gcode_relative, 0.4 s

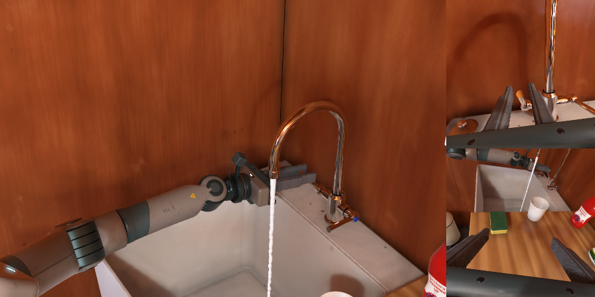R 566 -105 175, 32 73 -60, 94 -32 10, 128. L 954 508 70, 99 -10 -10, -10 -99 8, 32. Camera 20 -638 1122, 43 71 -55, 85 -53 -1

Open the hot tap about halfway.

T1 G91 G1 X-0.1 Y0.2 Z0.0
T2 G91 G1 X-21.3 Y7.8 Z3.0 A-1.5 B0.7 C-1.1 S53.8
